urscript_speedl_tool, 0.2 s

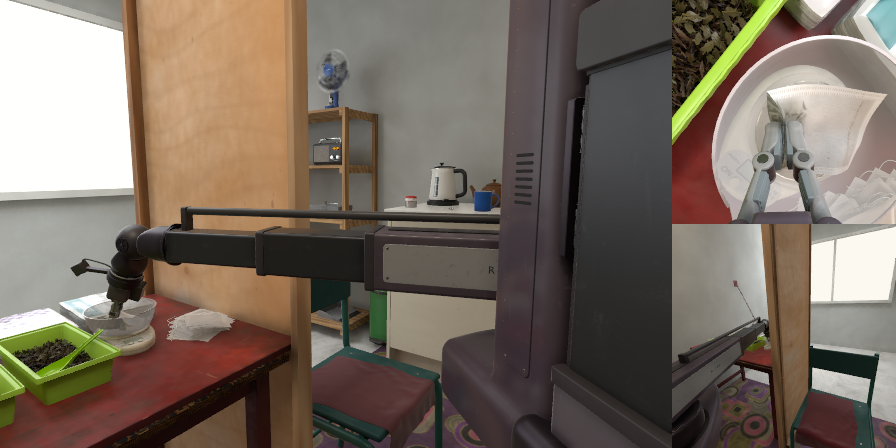R -490 316 842, -39 91 14, -11 -19 97, 2. Camera 375, 0 12 99, 100 1 0

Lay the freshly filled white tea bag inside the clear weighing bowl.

speedl(in_tool([0.001, 0.000, -0.002, 0.00, 0.00, 0.00]), a=5)
rq_move(179)
